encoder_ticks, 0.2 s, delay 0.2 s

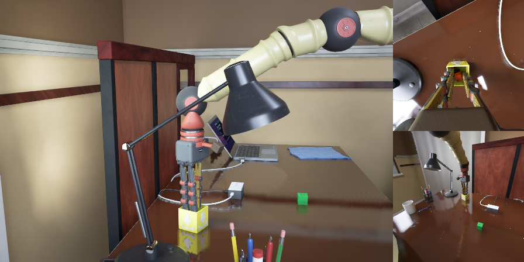R joints -56 74 8 38 0 59 33, 489 685 823, 0 -1 -100, 40 -92 1, 25. Torso joints 305. Camera -304 1208 1187, 82 -55 -17, -56 -83 -1
1408,2891,2144,2486,2047,2719,2423,25,305

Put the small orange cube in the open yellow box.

1408,2811,2147,2532,2047,2749,2423,65,306
